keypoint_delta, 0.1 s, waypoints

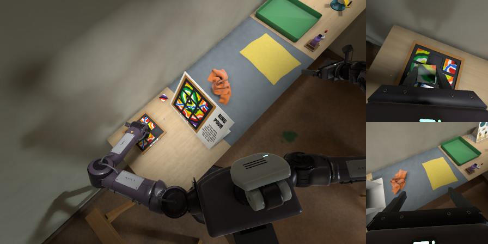R 589 809 535, -23 73 64, 94 -2 35, 110. L -341 1164 334, -40 87 28, 50 -5 86, 47. Base. Camera 1251, -5 95 32, 100 5 0

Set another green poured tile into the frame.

R500500500 L469528539532498513512499541 B500500500
